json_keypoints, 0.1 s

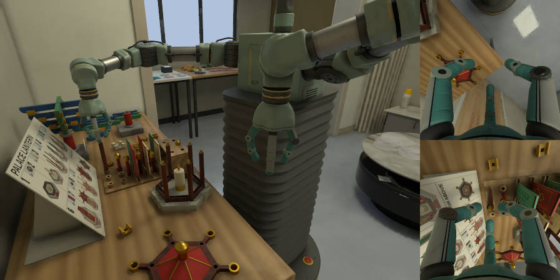R 604 -373 174, 0 0 -100, -68 73 0, 34, tips 0 -25 146, 21 12 147, -22 13 147. L 367 243 241, 0 0 -100, -92 39 0, 62, tips 0 39 147, 33 -20 147, -34 -19 147. Base. Camera 799 552 532, -57 -71 -41, -78 63 -2
{"right": {"points": [604.5, -372.9, 294.4, 622.8, -392.9, 174.4, 585.9, -353.2, 174.4], "thumb": [0.0, -25.3, 146.4], "index": [21.4, 12.3, 146.9], "middle": [-21.9, 12.8, 146.6]}, "left": {"points": [367.5, 242.9, 360.6, 329.8, 258.6, 240.5, 405.1, 226.8, 240.6], "thumb": [0.0, 38.6, 146.8], "index": [33.4, -19.9, 146.6], "middle": [-34.1, -19.1, 146.6]}, "base": [0.0, 0.0, 0.000]}

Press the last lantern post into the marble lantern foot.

{"right": {"points": [604.3, -371.9, 264.0, 619.7, -388.8, 144.0, 588.3, -355.0, 144.0], "thumb": [0.0, -21.4, 146.4], "index": [16.4, 9.3, 146.9], "middle": [-18.0, 9.8, 146.6]}, "left": {"points": [367.8, 242.5, 360.4, 330.0, 258.3, 240.4, 405.6, 226.4, 240.4], "thumb": [0.0, 38.6, 146.9], "index": [33.0, -20.1, 146.9], "middle": [-34.6, -18.7, 146.8]}}
